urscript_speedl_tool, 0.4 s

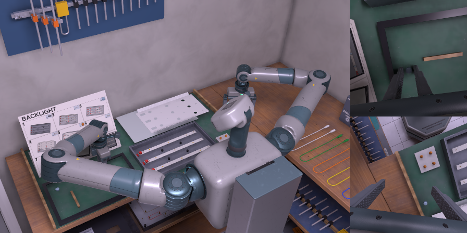R 352 1265 1542, 0 100 0, -100 0 -3, 128. L -312 1367 1241, 0 100 0, 52 0 -86, 28. Base. Camera 1393, 1 64 77, 100 -2 0

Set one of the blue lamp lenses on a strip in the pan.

speedl(in_tool([0.000, 0.000, 0.000, 0.00, 0.00, 0.00]), a=5) # right
rq_move(0) # right
speedl(in_tool([0.001, 0.001, 0.000, 0.00, 0.00, 0.00]), a=5) # left
rq_move(255) # left
set_base([0.000, 0.000, 0.000])
